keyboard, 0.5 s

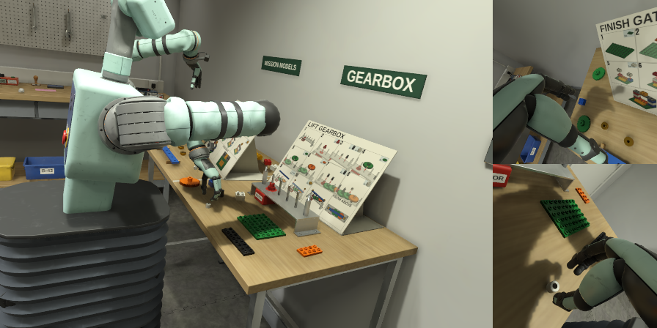R -61 421 961, 0 100 1, 68 0 -74, 37, tips 13 14 105, 20 64 106, 6 64 105. L -200 144 1446, 0 100 0, -13 0 -99, 81, tips 13 10 103, 18 -89 104, 3 -90 105. Base. Camera 466, 4 30 95, 99 -13 0

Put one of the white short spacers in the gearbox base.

R> d1 f31 x17 thumb -1 8 0 index 0 -11 0 middle 0 -9 0
